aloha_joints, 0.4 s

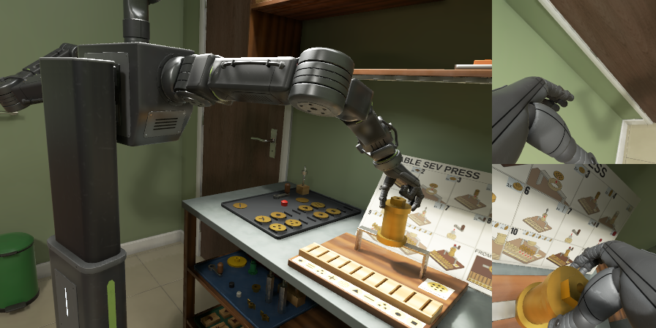R joints 67 100 -89 101 52 -51 71, 392 -605 1025, -2 0 -100, 65 -76 -1, 62, tips 12 0 104, 20 75 105, 5 75 106, -8 35 47, -18 35 43. L joints 116 129 -84 117 77 -64 10, 294 608 1241, 31 14 -94, -85 -40 -34, 81, tips 13 10 103, 18 -89 104, 3 -90 105, -11 -90 102, -24 -88 86. Torso joints 841. Base. Camera -476 -766 1304, 78 58 -24, 61 -79 6
[2.023, 2.259, -1.469, 2.041, 1.337, -1.123, 0.178, 1.00, 0.013, 0.010, 0.103, 0.018, -0.089, 0.104, 0.003, -0.090, 0.105, -0.011, -0.090, 0.102, -0.024, -0.088, 0.086, 1.173, 1.737, -1.551, 1.764, 0.912, -0.884, 1.236, 0.77, 0.012, 0.000, 0.104, 0.020, 0.075, 0.105, 0.005, 0.075, 0.106, -0.008, 0.035, 0.047, -0.018, 0.035, 0.043, 0.841, 0.000, 0.000, 0.000]

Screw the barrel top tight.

[2.023, 2.258, -1.469, 2.041, 1.337, -1.123, 0.178, 1.00, 0.013, 0.010, 0.103, 0.018, -0.089, 0.104, 0.003, -0.090, 0.105, -0.011, -0.090, 0.102, -0.024, -0.088, 0.086, 1.214, 1.770, -1.614, 1.539, 1.886, -0.569, -0.363, 0.87, 0.012, -0.003, 0.104, 0.020, 0.079, 0.105, 0.005, 0.080, 0.106, -0.008, 0.035, 0.047, -0.018, 0.034, 0.044, 0.841, 0.000, 0.000, 0.000]
